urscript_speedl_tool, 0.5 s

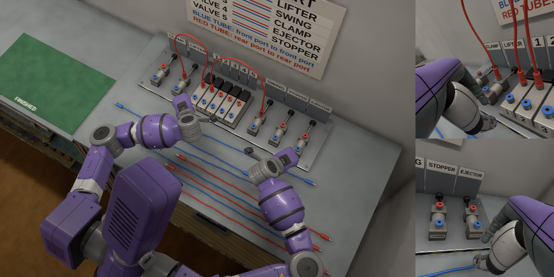R 207 1365 579, -2 97 26, 87 -11 48, 11, tips 15 29 124, 15 65 125, 6 43 74, -10 40 66. L -106 1364 792, 8 93 36, 42 29 -86, 10, tips 15 -29 125, 15 -65 125, 7 -43 74, -10 -40 66. Base. Camera 1482, -3 90 44, 100 3 0

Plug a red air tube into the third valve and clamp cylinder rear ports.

speedl(in_tool([-0.231, 0.004, -0.024, -0.03, -0.80, -0.49]), a=5) # right
rq_move(226) # right
set_thumb([0.000, 0.000, 0.000]) # right
set_index([0.000, 0.000, 0.000]) # right
set_middle([0.000, 0.000, 0.000]) # right
set_ring([0.000, 0.000, 0.000]) # right
speedl(in_tool([-0.077, 0.118, -0.027, -0.01, -0.63, 0.92]), a=5) # left
rq_move(228) # left
set_thumb([0.000, 0.000, 0.000]) # left
set_index([0.000, 0.000, 0.000]) # left
set_middle([0.000, 0.000, 0.000]) # left
set_ring([0.000, 0.000, 0.000]) # left
set_base([0.000, 0.000, 0.000])
